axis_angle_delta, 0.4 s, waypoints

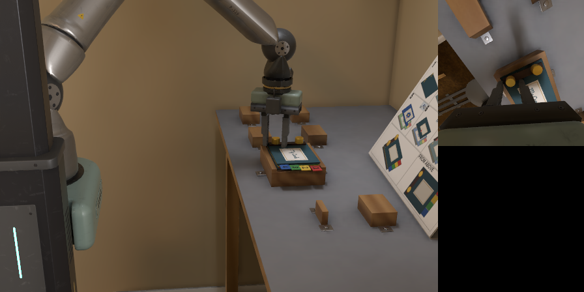R 256 -497 63, -2 1 -100, -38 -92 0, 33. Base. Camera -1010 -227 535, 93 -10 -35, -11 -99 0

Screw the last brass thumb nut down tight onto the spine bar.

position: 0.8 -0.2 0.0; rotation: 0.01 -0.03 1.00 50.6; gripper: 3.0
base: 0.0 0.0 0.0
